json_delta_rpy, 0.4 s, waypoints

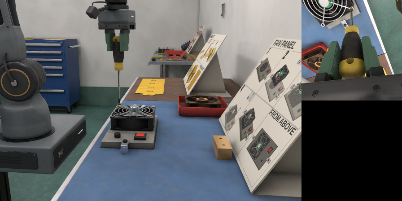R 335 55 236, 1 0 -100, -96 28 0, 31. Base. Camera 503 -768 288, -8 97 -25, 100 9 1

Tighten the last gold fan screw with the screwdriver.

{"arm": {"position": {"x": 0.0, "y": 0.0, "z": 1.8}, "grip": 0.23}}
